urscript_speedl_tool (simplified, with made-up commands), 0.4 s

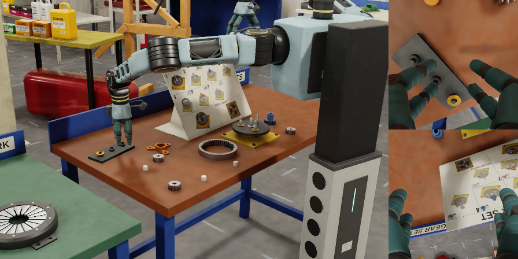R 208 359 1986, 0 100 0, -86 0 -51, 112, tips 19 -66 131, 19 66 131, -19 66 131, -19 -66 131. L -245 653 1563, 2 100 1, 28 0 -96, 40, tips 18 28 131, 19 -28 131, -19 -28 131, -19 28 131. Base. Camera 723, 0 37 93, 100 -1 0

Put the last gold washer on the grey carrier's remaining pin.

right: speedl(in_tool([-0.001, 0.001, 0.000, 0.00, 0.00, 0.00]), a=5)
right: rq_move(0)
right: set_thumb([0.000, 0.000, 0.000])
right: set_index([0.000, 0.000, 0.000])
right: set_middle([0.000, 0.000, 0.000])
right: set_ring([0.000, 0.000, 0.000])
left: speedl(in_tool([-0.152, -0.001, 0.041, 0.00, 0.00, -0.01]), a=5)
left: rq_move(163)
left: set_thumb([0.000, 0.000, 0.000])
left: set_index([0.000, 0.000, 0.000])
left: set_middle([0.000, 0.000, 0.000])
left: set_ring([0.000, 0.000, 0.000])
set_base([0.000, 0.000, 0.000])
